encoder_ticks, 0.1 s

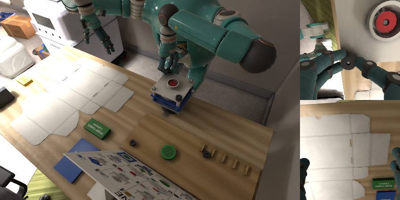R joints 116 77 -43 114 112 -115 -19, 438 -220 958, 0 0 -100, 0 100 0, 126, tips 0 -75 146, 12 74 147, -12 74 147. L joints 127 63 -61 130 112 -97 -89, 361 95 889, 0 0 -100, 99 -13 0, 14, tips 0 15 144, 12 -14 146, -12 -17 147. Torso joints 293. Base. Camera 882 391 1406, -51 -40 -77, -55 83 -7
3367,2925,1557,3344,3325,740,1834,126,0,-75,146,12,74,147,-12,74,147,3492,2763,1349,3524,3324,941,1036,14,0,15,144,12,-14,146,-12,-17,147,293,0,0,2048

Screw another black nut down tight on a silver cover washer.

3364,2926,1556,3345,3324,742,1832,126,0,-75,146,12,74,147,-12,74,147,3461,2741,1387,3518,3314,912,742,0,0,-3,136,12,1,140,-12,-2,141,294,0,0,2048
